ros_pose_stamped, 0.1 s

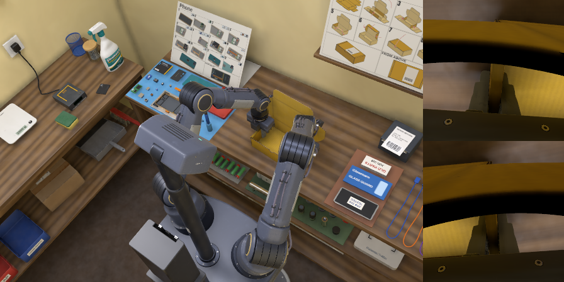R 505 -78 28, 0 0 -100, -10 -99 0, 10. L 525 131 19, 1 0 -100, -10 -99 0, 9. Base. Camera -317 -519 1511, 38 44 -81, 60 -79 -15
right_pose: {position: {x: 0.5045, y: -0.0782, z: 0.0285}, orientation: {x: 0.999, y: -0.050, z: 0.002, w: 0.001}}
right_gripper: {position: 0.0096}
left_pose: {position: {x: 0.5245, y: 0.1313, z: 0.0186}, orientation: {x: 0.999, y: -0.051, z: 0.004, w: 0.002}}
left_gripper: {position: 0.0090}
base: {forward: 0.0000, left: 0.0000, turn_left: 0.000}

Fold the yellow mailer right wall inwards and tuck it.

right_pose: {position: {x: 0.5039, y: -0.0796, z: 0.0156}, orientation: {x: 0.999, y: -0.051, z: -0.001, w: 0.002}}
right_gripper: {position: 0.0078}
left_pose: {position: {x: 0.5239, y: 0.1310, z: 0.0143}, orientation: {x: 0.999, y: -0.051, z: 0.001, w: 0.002}}
left_gripper: {position: 0.0000}
